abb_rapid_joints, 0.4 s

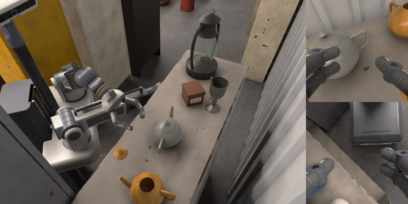R joints -14 85 103 0 -113 -76, 444 -70 958, -45 -12 -88, -3 99 -12, 59, tips 0 -39 146, 12 37 147, -12 37 147. L joints -68 125 101 -17 -61 90, 348 -402 1418, 56 -72 -41, -83 -51 -24, 45, tips 0 32 145, 12 -30 147, -12 -30 146. Torso joints 709. Camera 300 -900 2069, 15 65 -74, 96 -27 -4
T_ROB_R: MoveAbsJ [-14.4,85.1,103.0,-0.1,-113.1,-75.6], vmax, fine, tool0;
T_ROB_R: g_MoveTo 59.2;
T_ROB_R: Set_thumb [0.0,-38.9,145.6];
T_ROB_R: Set_index [11.5,37.4,146.5];
T_ROB_R: Set_middle [-11.5,37.4,146.5];
T_ROB_L: MoveAbsJ [-67.9,125.0,101.1,-16.6,-60.9,89.6], vmax, fine, tool0;
T_ROB_L: g_MoveTo 45.3;
T_ROB_L: Set_thumb [0.0,32.5,145.0];
T_ROB_L: Set_index [11.5,-29.9,146.5];
T_ROB_L: Set_middle [-11.5,-29.9,146.2];
Set_torso [709.3];

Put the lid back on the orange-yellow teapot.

T_ROB_R: g_MoveTo 59.8;
T_ROB_R: Set_thumb [0.0,-39.1,145.6];
T_ROB_R: Set_index [11.5,37.8,146.6];
T_ROB_R: Set_middle [-11.5,37.8,146.6];
T_ROB_L: MoveAbsJ [-71.5,120.9,73.5,-4.6,-54.0,74.9], vmax, fine, tool0;
T_ROB_L: g_MoveTo 49.5;
T_ROB_L: Set_thumb [0.0,34.0,145.8];
T_ROB_L: Set_index [11.5,-32.6,146.7];
T_ROB_L: Set_middle [-11.5,-33.4,146.3];
